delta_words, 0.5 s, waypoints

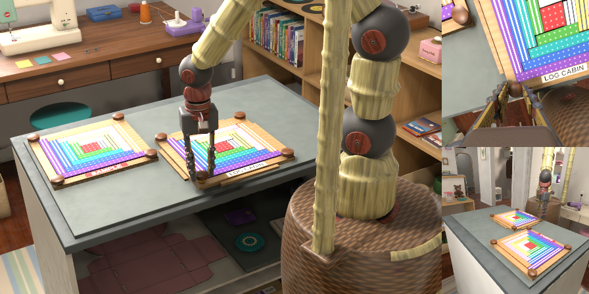R -77 856 1374, 0 100 0, 97 0 23, 34. Base. Camera 920, -2 50 87, 100 3 0

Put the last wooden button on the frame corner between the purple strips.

R left 2 down 5 away 1 tipaway 0 close 10
